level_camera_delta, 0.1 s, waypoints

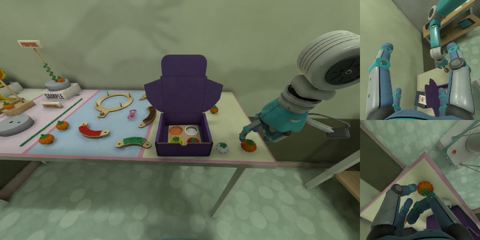R 234 261 230, -1 99 14, -100 -1 -2, 56, tips 0 -17 123, -17 0 79, 0 53 123, -32 0 123. L 8 -164 181, 89 38 26, 28 -1 -96, 126, tips 0 73 123, 73 0 123, 0 -73 123, -73 0 123. Base. Head 0 40. Camera 1096, 0 64 76, 100 0 0

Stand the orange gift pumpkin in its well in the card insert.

R500531504500500500501t500500500i500500500m500501500r500500500 L500500500 B500500500 E499496
